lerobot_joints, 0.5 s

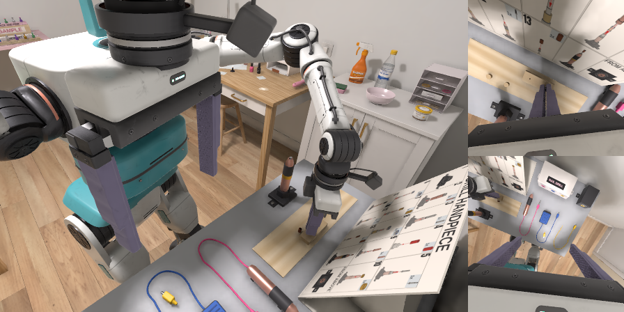R joints 147 40 -117 99 -47 98 -129, 388 -208 356, 0 0 -100, 0 -100 0, 128. L joints 104 17 -121 79 110 -67 74, 526 106 43, 0 0 -100, 34 -94 0, 4. Torso joints 328. Base. Camera 556 -362 588, -39 69 -61, 85 52 4
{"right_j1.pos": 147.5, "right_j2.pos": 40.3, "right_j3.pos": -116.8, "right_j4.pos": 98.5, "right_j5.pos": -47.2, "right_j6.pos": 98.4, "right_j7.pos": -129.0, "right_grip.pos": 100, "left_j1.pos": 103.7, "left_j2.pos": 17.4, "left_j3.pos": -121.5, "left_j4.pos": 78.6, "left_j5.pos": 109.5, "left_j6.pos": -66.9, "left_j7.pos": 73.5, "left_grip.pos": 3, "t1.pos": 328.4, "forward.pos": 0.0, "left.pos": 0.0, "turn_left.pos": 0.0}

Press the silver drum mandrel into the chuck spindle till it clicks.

{"right_j1.pos": 147.5, "right_j2.pos": 40.3, "right_j3.pos": -116.8, "right_j4.pos": 98.6, "right_j5.pos": -47.2, "right_j6.pos": 98.3, "right_j7.pos": -129.0, "right_grip.pos": 100, "left_j1.pos": 108.4, "left_j2.pos": 19.2, "left_j3.pos": -120.0, "left_j4.pos": 81.1, "left_j5.pos": 111.9, "left_j6.pos": -70.4, "left_j7.pos": 74.5, "left_grip.pos": 0, "t1.pos": 328.7, "forward.pos": 0.0, "left.pos": 0.0, "turn_left.pos": 0.0}
